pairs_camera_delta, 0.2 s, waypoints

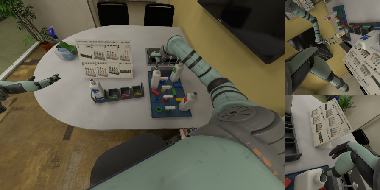R 75 -205 639, -4 54 84, -70 -62 36, 38, tips 13 14 104, 20 64 105, 5 64 106. L -408 -72 398, -4 -60 80, -100 1 -5, 81, tips 13 10 103, 18 -89 104, 3 -90 105. Base. Head -24 53. Camera 649, 3 -54 -84

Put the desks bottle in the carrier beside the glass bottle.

R: position x=+59 y=-14 z=+16 rotation rx=-0.4 ry=+3.1 rz=+4.6 grip=+1 thumb thumb_x=+0 thumb_y=+0 thumb_z=+0 index index_x=+0 index_y=+0 index_z=+0 | L: position x=-1 y=+0 z=+0 rotation rx=-0.7 ry=+0.1 rz=-0.1 thumb thumb_x=+0 thumb_y=+0 thumb_z=+0 | base forward=+0 left=+0 turn_left=+0.0
